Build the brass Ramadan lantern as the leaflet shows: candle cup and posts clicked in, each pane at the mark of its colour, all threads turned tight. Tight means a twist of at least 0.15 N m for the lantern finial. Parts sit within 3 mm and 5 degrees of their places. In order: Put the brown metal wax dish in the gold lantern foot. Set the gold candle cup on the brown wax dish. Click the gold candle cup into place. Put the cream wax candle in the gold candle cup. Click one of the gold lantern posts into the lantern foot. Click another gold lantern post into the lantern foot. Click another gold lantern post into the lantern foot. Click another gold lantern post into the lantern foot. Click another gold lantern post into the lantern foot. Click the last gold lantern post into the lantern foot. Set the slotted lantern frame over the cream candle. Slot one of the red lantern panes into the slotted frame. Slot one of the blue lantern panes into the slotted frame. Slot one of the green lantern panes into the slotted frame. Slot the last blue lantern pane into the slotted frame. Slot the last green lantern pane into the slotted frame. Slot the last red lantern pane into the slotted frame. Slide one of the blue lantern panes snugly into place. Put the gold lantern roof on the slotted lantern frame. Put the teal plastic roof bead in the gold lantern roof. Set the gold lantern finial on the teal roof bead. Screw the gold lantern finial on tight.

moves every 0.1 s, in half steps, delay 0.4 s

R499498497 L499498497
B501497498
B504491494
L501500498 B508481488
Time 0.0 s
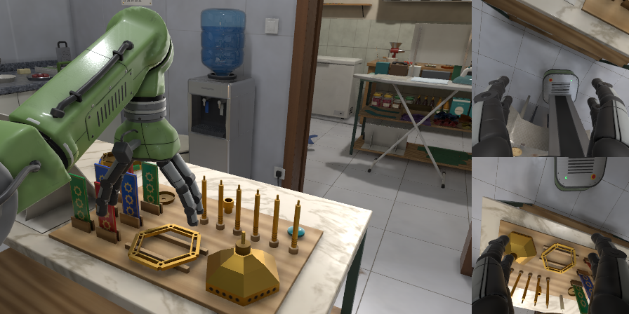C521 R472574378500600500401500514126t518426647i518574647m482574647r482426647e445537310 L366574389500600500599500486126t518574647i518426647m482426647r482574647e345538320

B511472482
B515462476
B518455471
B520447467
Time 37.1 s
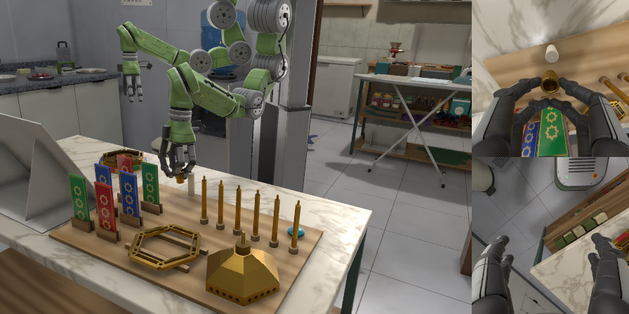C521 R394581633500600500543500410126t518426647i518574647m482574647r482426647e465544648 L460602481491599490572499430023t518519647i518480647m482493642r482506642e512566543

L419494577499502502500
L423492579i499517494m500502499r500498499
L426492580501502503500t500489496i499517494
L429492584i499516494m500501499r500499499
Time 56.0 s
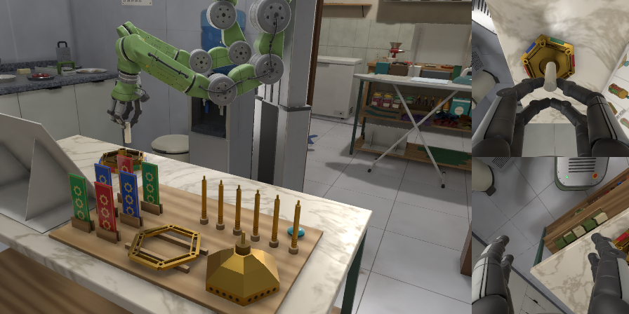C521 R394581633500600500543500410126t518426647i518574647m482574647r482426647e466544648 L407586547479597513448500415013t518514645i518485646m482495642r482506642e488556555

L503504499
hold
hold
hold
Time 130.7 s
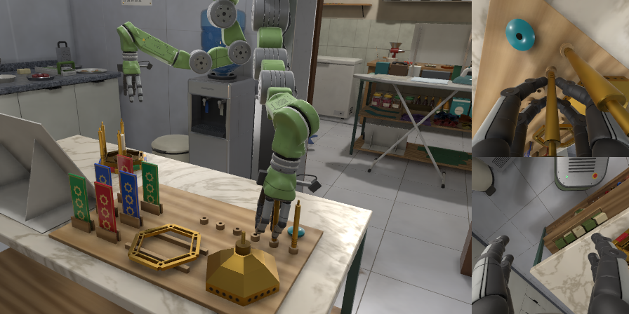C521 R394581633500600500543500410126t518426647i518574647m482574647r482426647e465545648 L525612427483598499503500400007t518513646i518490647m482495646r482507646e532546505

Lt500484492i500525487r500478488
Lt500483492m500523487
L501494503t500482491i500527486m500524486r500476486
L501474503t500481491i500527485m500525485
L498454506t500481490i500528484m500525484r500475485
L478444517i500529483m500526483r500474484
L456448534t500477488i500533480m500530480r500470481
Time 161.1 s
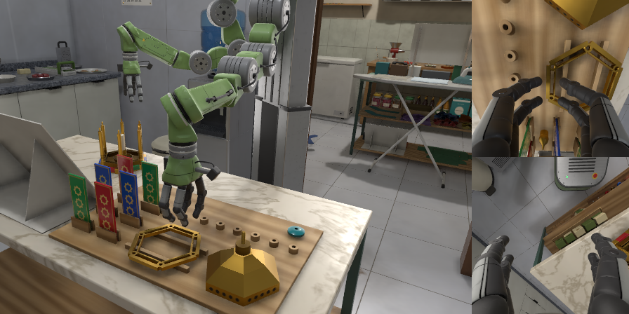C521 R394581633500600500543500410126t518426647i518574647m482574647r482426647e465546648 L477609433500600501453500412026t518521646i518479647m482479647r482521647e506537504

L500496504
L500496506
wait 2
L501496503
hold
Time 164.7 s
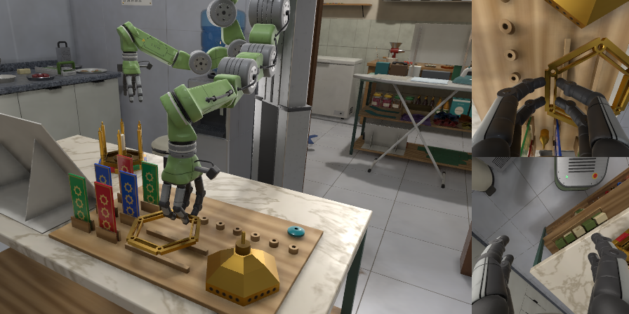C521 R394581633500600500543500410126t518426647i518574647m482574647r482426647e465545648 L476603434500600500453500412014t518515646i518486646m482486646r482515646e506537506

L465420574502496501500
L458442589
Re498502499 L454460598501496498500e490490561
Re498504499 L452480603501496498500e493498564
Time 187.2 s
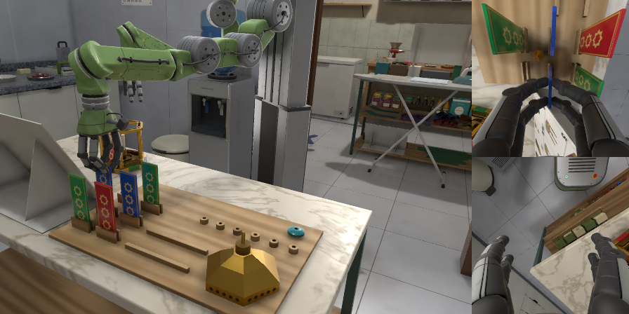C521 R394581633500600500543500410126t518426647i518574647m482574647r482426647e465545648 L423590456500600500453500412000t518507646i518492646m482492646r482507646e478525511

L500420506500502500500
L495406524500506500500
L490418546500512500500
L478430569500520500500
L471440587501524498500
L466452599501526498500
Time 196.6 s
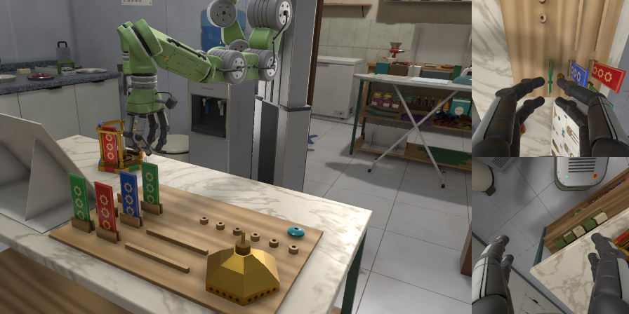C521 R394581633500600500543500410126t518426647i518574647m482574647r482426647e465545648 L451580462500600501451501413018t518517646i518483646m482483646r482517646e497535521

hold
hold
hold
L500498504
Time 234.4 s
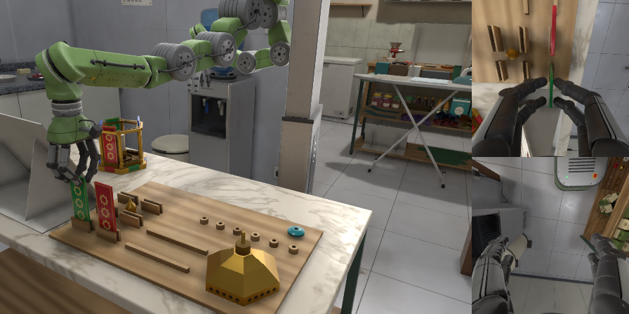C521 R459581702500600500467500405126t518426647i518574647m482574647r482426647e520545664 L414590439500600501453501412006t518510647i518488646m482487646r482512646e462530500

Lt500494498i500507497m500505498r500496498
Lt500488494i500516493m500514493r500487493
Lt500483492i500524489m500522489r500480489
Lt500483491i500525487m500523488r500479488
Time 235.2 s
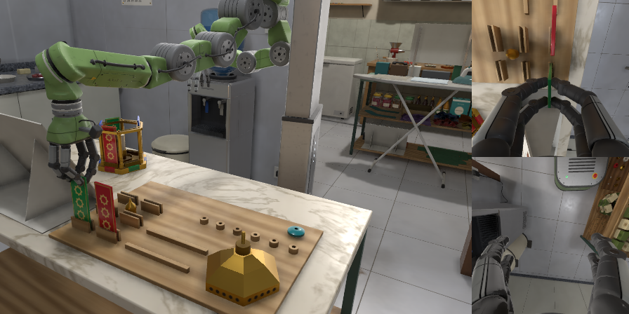C521 R459581702500600500467500405126t518426647i518574647m482574647r482426647e520545664 L415590439500600501453501412000t519506647i518491646m482491646r482507646e462530500

L502494501
L502480501
L504460502
L504434502
L504414502
L504400502
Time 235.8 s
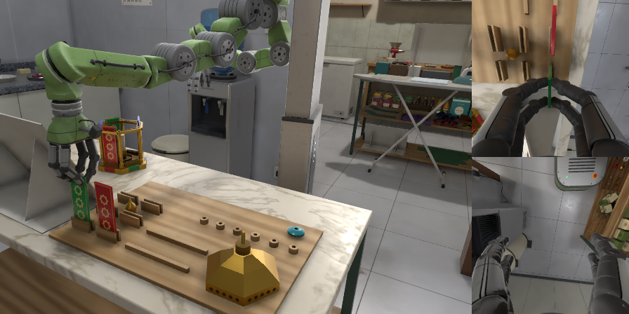C521 R459581702500600500467500405126t518426647i518574647m482574647r482426647e520545664 L414589439500600501453501412000t519506646i518491646m482492646r482507646e462529500

L504398502
L504398502
L502402501
L503420503
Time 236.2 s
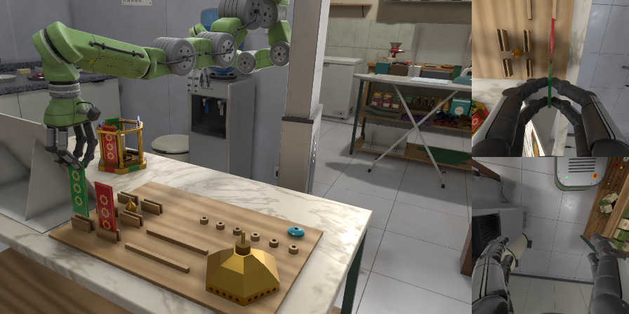C521 R459581702500600500467500405126t518426647i518574647m482574647r482426647e520545664 L414575439500600500453500412000t519506646i518491646m482492646r482507646e462522499

L503440503
L503458503
L502468501
L504484502
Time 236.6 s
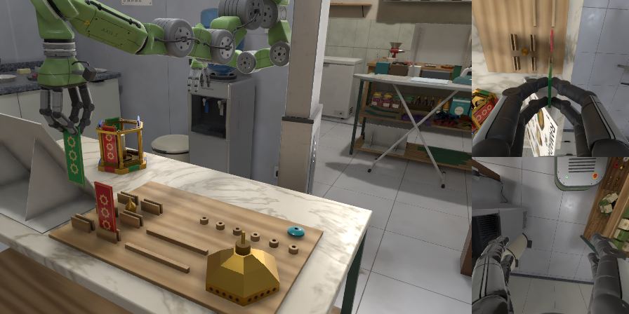C521 R459581702500600500467500405126t518426647i518574647m482574647r482426647e520545664 L414555439500600500453500412000t519506646i518491646m482492646r482507646e461510498

L504492502
Re500502500 Li500525487r500481490e501492503
hold
hold
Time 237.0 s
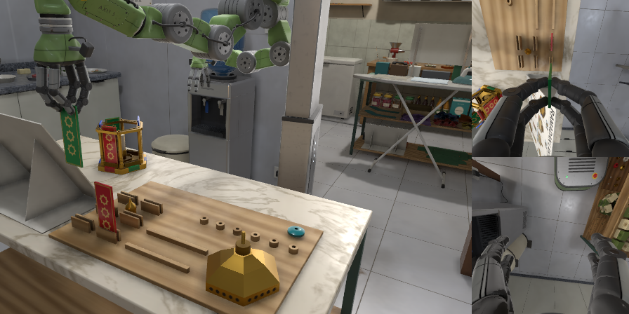C521 R459581702500600500467500405126t518426647i518574647m482574647r482426647e520545664 L414548439500600501453501412000t519506646i518491646m482492646r482507646e460504498

hold
B500500506
B499500516
B498499528
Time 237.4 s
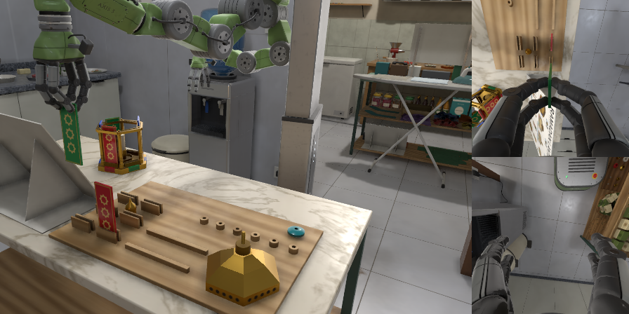C521 R459581702500600500467500405126t518426647i518574647m482574647r482426647e520545664 L414547439500600501453501412000t519506647i518491646m482492646r482507646e461503498

B497499539
B496499550
B495499559
B495498567
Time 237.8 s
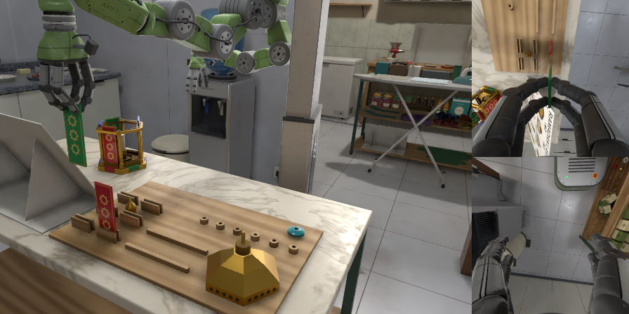C521 R455581699500600500471500404126t518426647i518574647m482574647r482426647e518545663 L421547434500600501457501410000t519506647i518491646m482492646r482507646e465503495

B494498573
B494498578
B494498580
B494497582
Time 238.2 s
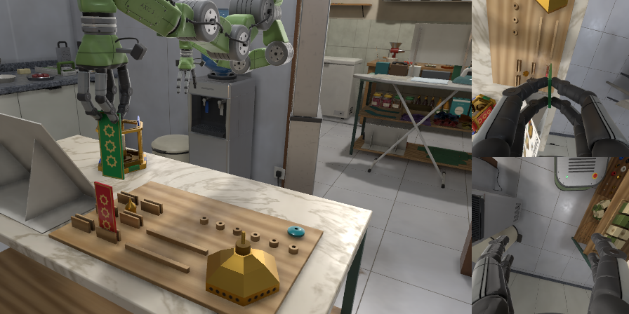C521 R442581683500600500487500401126t518426647i518574647m482574647r482426647e509545658 L452547416500600501472501404000t519506647i518491646m482492646r482507646e485503483

B494498581
B494498578
B494498574
B494498568
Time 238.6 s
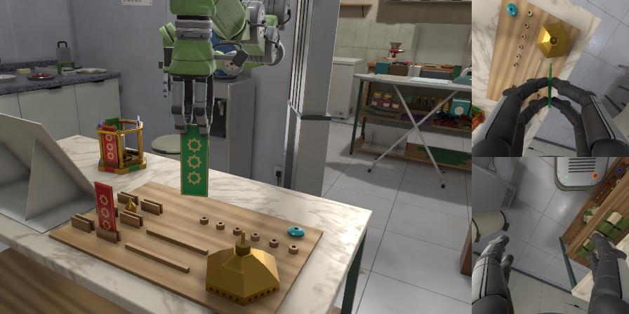C521 R427581658500600500510500401126t518426647i518574647m482574647r482426647e499545649 L499547401500600501495501400000t519506647i518491646m482492646r482507646e516503474

B495499560
Lt500483491i500526486r500482491 B496499551
B497499541
B498499530
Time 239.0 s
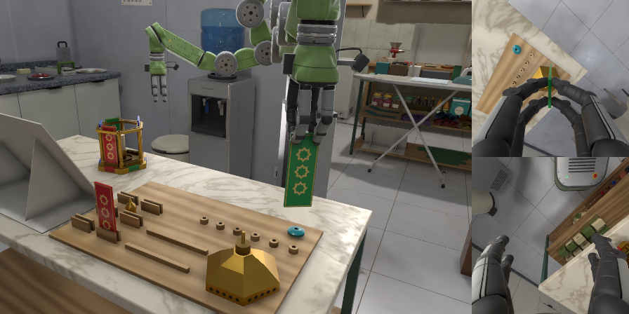C521 R420581632500600500532500405126t518426647i518574647m482574647r482426647e492545639 L545547396500600501517501401000t519506647i518491646m482492646r482507646e546503471

B499499517
hold
hold
hold
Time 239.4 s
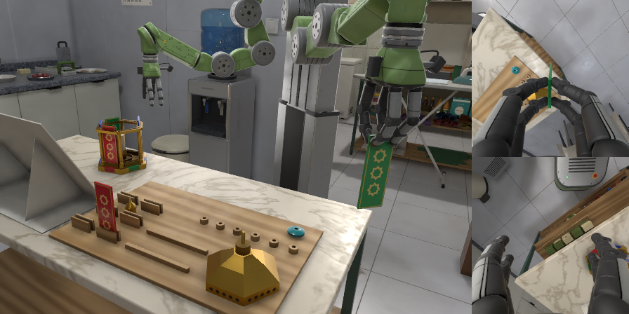C521 R418581616500600500543500410126t518426647i518574647m482574647r482426647e489545632 L572547398500600501529501404000t519506647i518491646m482492646r482507646e563503472

hold
hold
L485498509
L463496517500498500500
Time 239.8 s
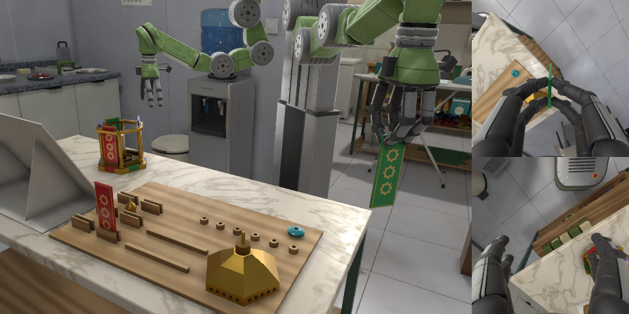C521 R418581615500600500544500410126t518426647i518574647m482574647r482426647e488545632 L574547399500600501530501405000t519506647i518491646m482492646r482507646e564503473

L445496523500496500500
L435496527500496500500i500526485m500520490
L419496534500496500500
L404496541500494500500
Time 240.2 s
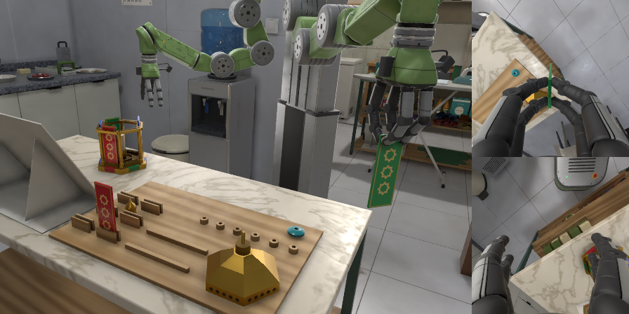C521 R418581615500600500544500410126t518426647i518574647m482574647r482426647e488545632 L570547400500600501530501405000t519506647i518491646m482492646r482507646e562504474

L397496547502492501500
L395498550502492501500
L397496551502494501500
L398496554502494501500
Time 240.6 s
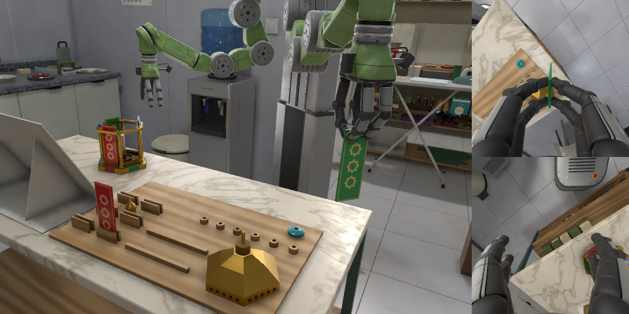C521 R418581615500600500544500410126t518426647i518574647m482574647r482426647e488545632 L554547406500600500534500406000t519506647i518491646m482492646r482507646e554508480

L399496556502494501500
L399496558502494501500
L401496559502492501500
L403496562502492501500
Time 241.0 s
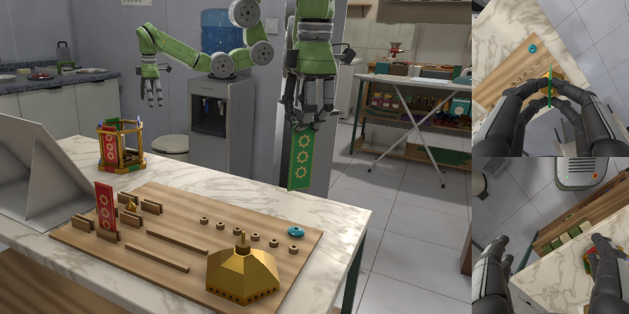C521 R418581615500600500544500410126t518426647i518574647m482574647r482426647e489545632 L532547416500600500538500408000t519506647i518492646m482492646r482507646e544511487

L405498565502494501500
L406496567502494501500
L409496571502492501500
L410494572501492503500
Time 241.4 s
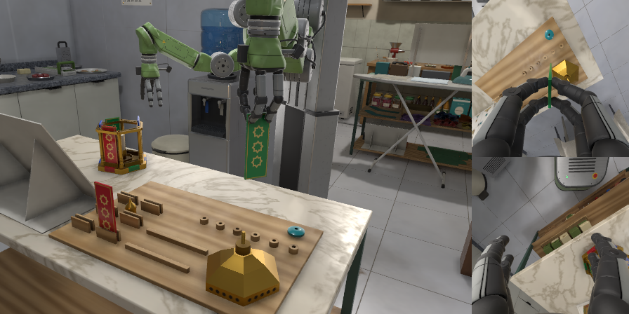C521 R418581615500600500544500410126t518426647i518574647m482574647r482426647e489545632 L511546428500600500543500410000t519506647i518492646m482492646r482507646e536511495

L412496574501494503500r500483492
L413496575500494500500
L417496576500492500500
L418496579502492501500
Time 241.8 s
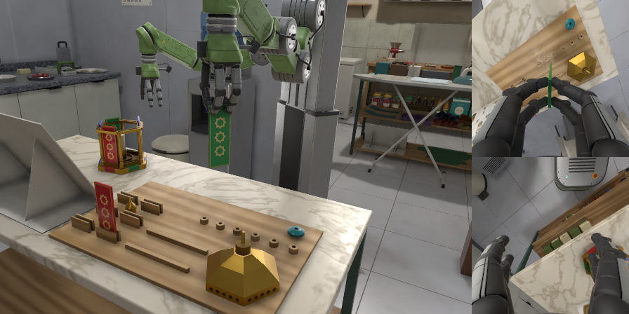C521 R418581615500600500544500410126t518426647i518574647m482574647r482426647e489545632 L492546442500600500548500412000t519506647i518492646m482492646r482507646e528511504

L419498582502494501500
L420496584502494501500
L424496586501494503500
L426496586501494503500
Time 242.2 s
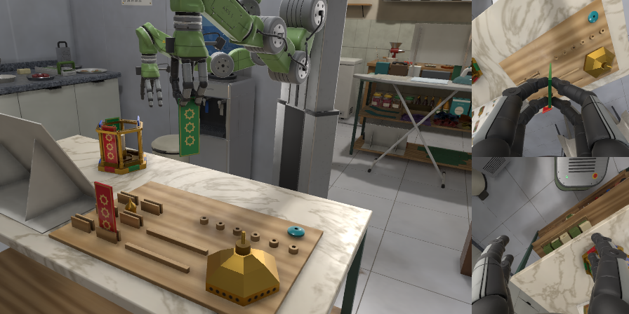C521 R418581615500600500544500410126t518426647i518574647m482574647r482426647e489545632 L473545457500600500552500415000t519506647i518492646m482492646r482507646e521511511

L430498588500492500500
L431496591500492500500
L432496593501494503500
L434496594501494503500
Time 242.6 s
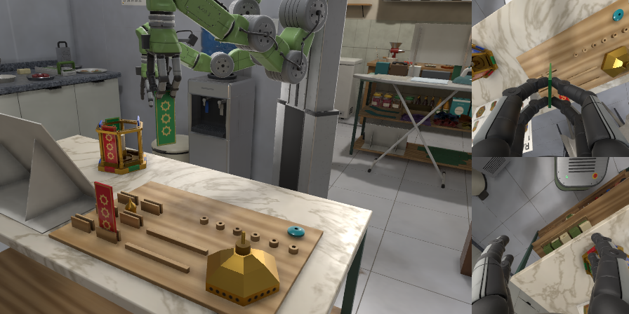C521 R418581615500600500544500410126t518426647i518574647m482574647r482426647e489545632 L457545475500600500556500417000t519506647i518492646m482492646r482507646e515510518

L438496594502494501500
L440496594500494500500
L441496597499494502500
L442498600501492503500
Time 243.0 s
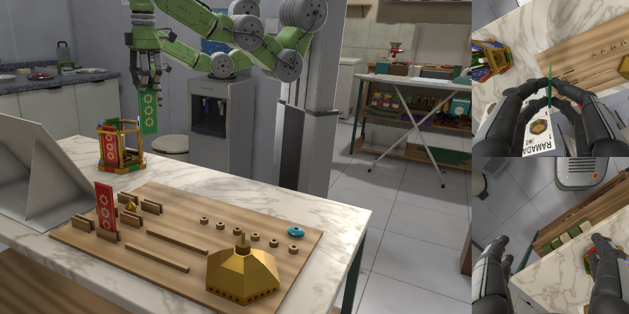C521 R418581615500600500544500410126t518426647i518574647m482574647r482426647e489545632 L442545494500600500561500420000t519506647i518492646m482492646r482507646e507510525

L447500599501492503500
L449504598501494503500m499519491
L455508594501494503500e463506539
L462516584e470506535
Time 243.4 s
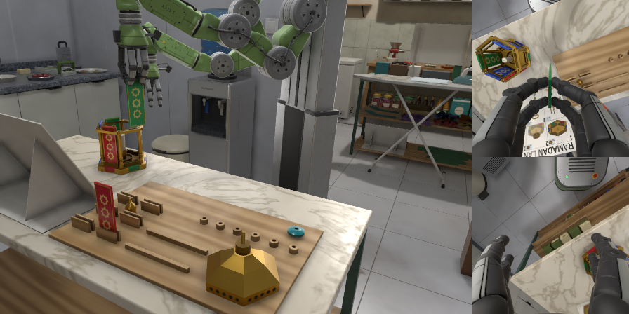C521 R418581615500600500544500410126t518426647i518574647m482574647r482426647e489545632 L429545514500600500564500424000t519506647i518492646m482492646r482507646e499510533

L476524553502496501500t500482490i499527484
L491528522
L501520503
L504512500
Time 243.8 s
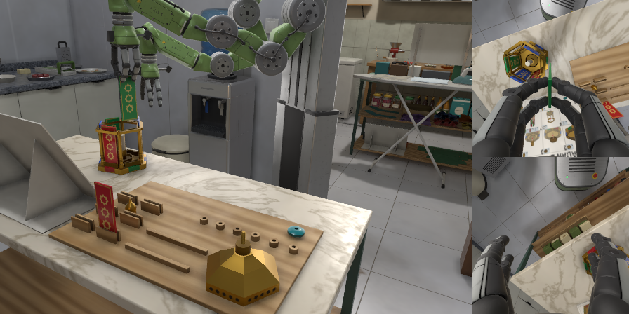C521 R418581615500600500544500410126t518426647i518574647m482574647r482426647e489545632 L419547533500600500568500426000t519506647i518492646m482492646r482507646e491510541

hold
L504502500
hold
L503498499
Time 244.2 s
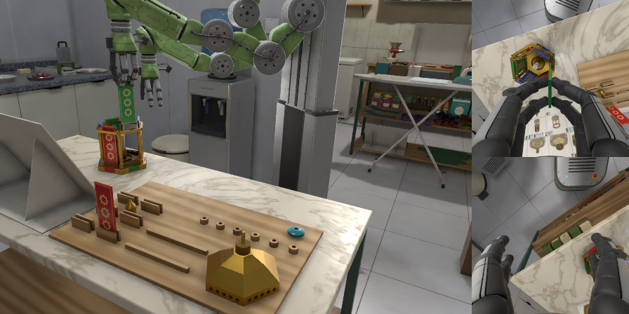C521 R418581615500600500544500410126t518426647i518574647m482574647r482426647e489545632 L417551536500600501569500427000t519506646i518492646m482492646r482507646e490514543

hold
hold
hold
hold
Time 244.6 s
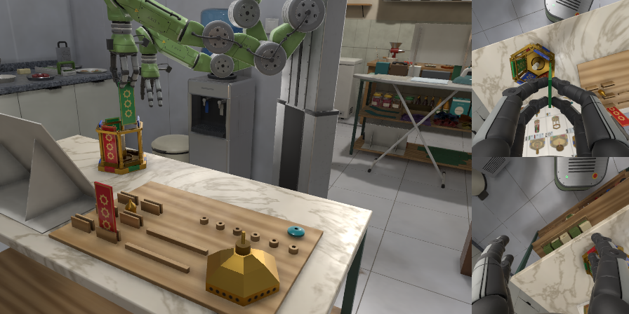C521 R418581615500600500544500410126t518426647i518574647m482574647r482426647e489545632 L417552537500600501568501427000t519506646i518492646m482492646r482507646e490514543

L505498498
L506500496
L506500496
L505498498
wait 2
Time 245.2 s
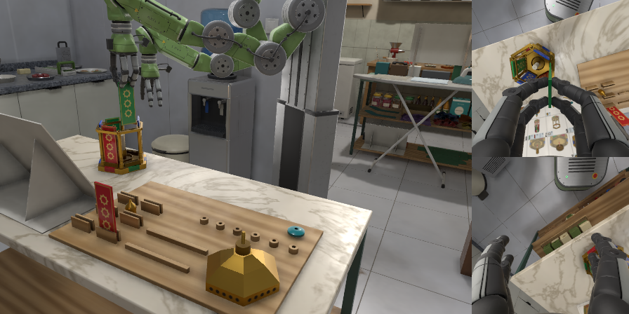C521 R418581615500600500544500410126t518426647i518574647m482574647r482426647e489545632 L417552536500600501568501427000t519506646i518492646m482492646r482507646e490515542

L503508499499502502500
L501518498497504501500
L501526498e500514500
L503526499500502500500e503512499
L504518500e503508499
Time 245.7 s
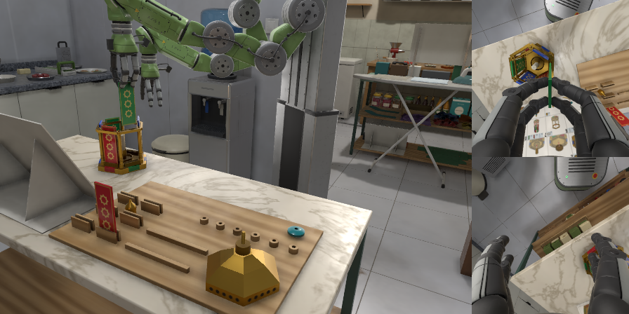C521 R418581615500600500544500410126t518426647i518574647m482574647r482426647e489545632 L417552536500600501568501427000t519506646i518492646m482492646r482507646e491515542

hold
hold
hold
L503530499
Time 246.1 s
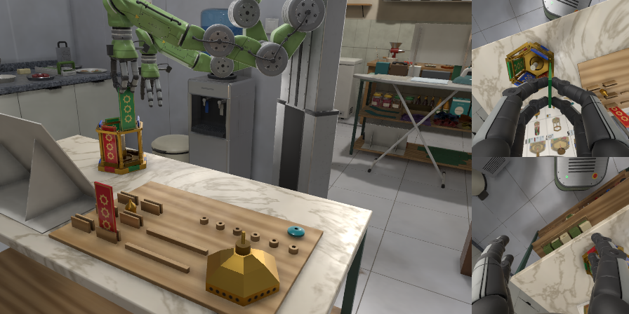C521 R418581615500600500544500410126t518426647i518574647m482574647r482426647e489545632 L417557536500600500567500426000t519506646i518492646m482492646r482507646e491518542

L503564499
L502592501
L502600501
L503590499
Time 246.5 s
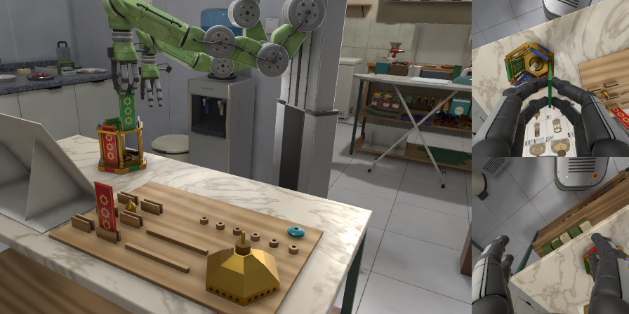C521 R418581615500600500544500410126t518426647i518574647m482574647r482426647e489545632 L417559536499600500567500426000t519506646i518492646m482492646r482507646e491519542

L504566500
L504536500
L504518500
L503510499
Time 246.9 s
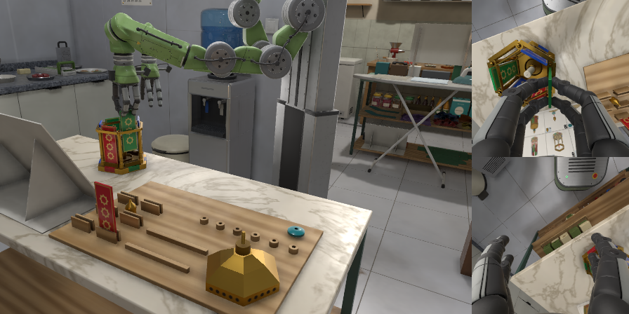C521 R418581615500600500544500410126t518426647i518574647m482574647r482426647e489545632 L417579536500600500567500426000t519506646i518492646m482492646r482507646e492533543

L503510499
L502506501
hold
hold
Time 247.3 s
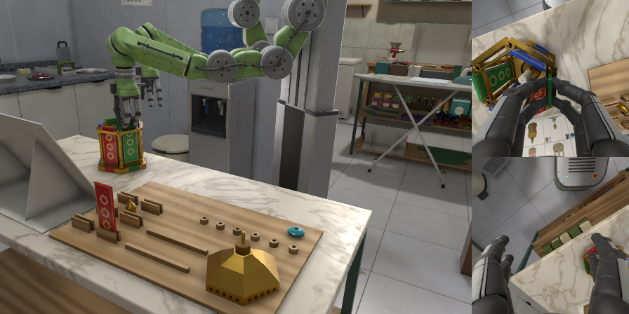C521 R418581615500600500544500410126t518426647i518574647m482574647r482426647e489545632 L417585536500600500567500426000t519506646i518492646m482492646r482507646e493537543

hold
Lt500491496i500515493m500509496r500491497
L503496499t500501500i500501500m500501500r500499500
Li500499500m500499500r500501500
Lt500501500i500498500m500499500r500501500
Lt500501499i500498499m500498499r500502499
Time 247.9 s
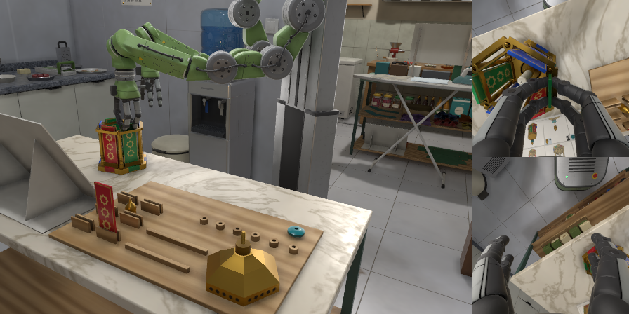C521 R418581615500600500544500410126t518426647i518574647m482574647r482426647e489545632 L417586536499600500567500426000t519507647i518492646m482492646r482508646e493537543

L504496500t500502499i500498499m500498499r500502499
L504480500t500507500i500494500m500494500r500506500
L504464500t500504500i500497500m500497500r500503500
L503458499t500505500i500495500m500495500r500505500
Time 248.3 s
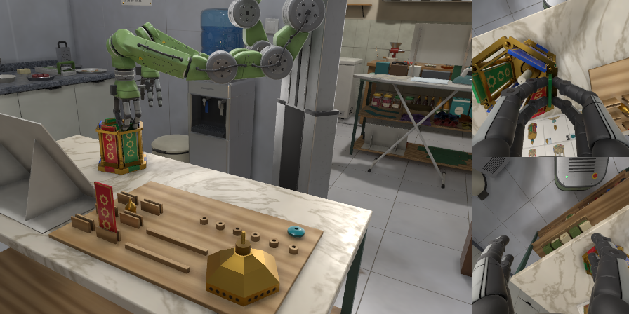C521 R418581615500600500544500410126t518426647i518574647m482574647r482426647e489545632 L417586536499600500567500426004t519509647i518489646m482490647r482510647e493537543

L503464499i500498500m500497500r500503500
L503478499
L503492499
hold
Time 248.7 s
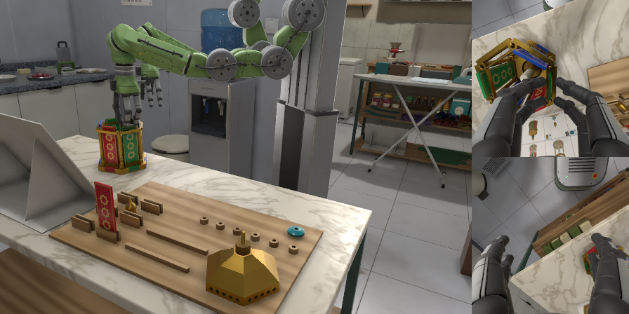C521 R418581615500600500544500410126t518426647i518574647m482574647r482426647e489545632 L417580536499600500567500426014t519515646i518485646m482485646r482514646e493534543

hold
hold
B499501494
B497503484
B494506472
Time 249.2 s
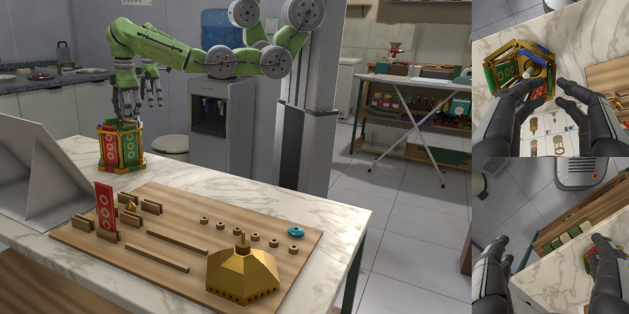C521 R418581615500600500544500410126t518426647i518574647m482574647r482426647e489545632 L417578536500600500567500426017t519517646i518483646m482483646r482516646e492533543

B491509461
B489512450
B488514441
B487515433
B485517427
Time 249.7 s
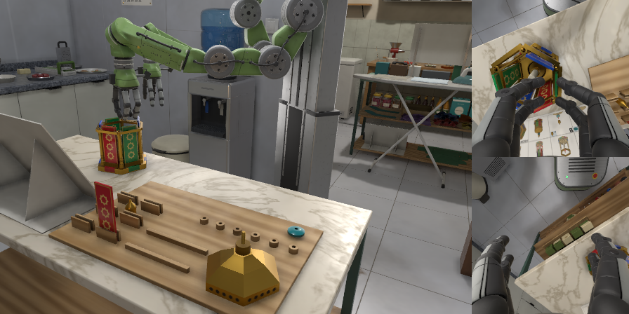C521 R421581622500600500539500408126t518426647i518574647m482574647r482426647e494545635 L415578542500600500563500422017t519517646i518483646m482483646r482516646e491533546

B484518423
B484519419
B484518418
B484518419
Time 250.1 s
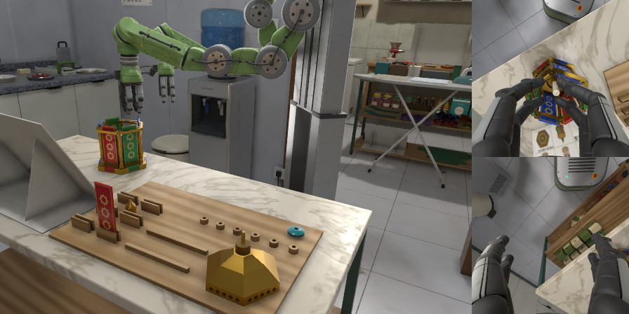C521 R434581641500600500522500403126t518426647i518574647m482574647r482426647e509545642 L415577564499600500548500412017t519517646i518483646m482483646r482516646e489533555

B484518421
B485517426
B487516432
B488514440
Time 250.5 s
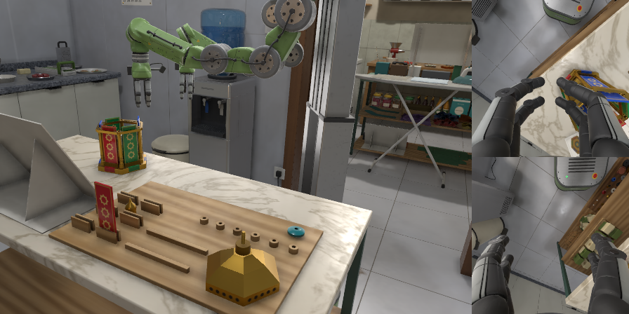C521 R456581663500600500499500400126t518426647i518574647m482574647r482426647e529545646 L419577592500600500526500403017t519517646i518483646m482483646r482516646e490533566

B490512449
B491509459
B494506470
L503498499 B496503482
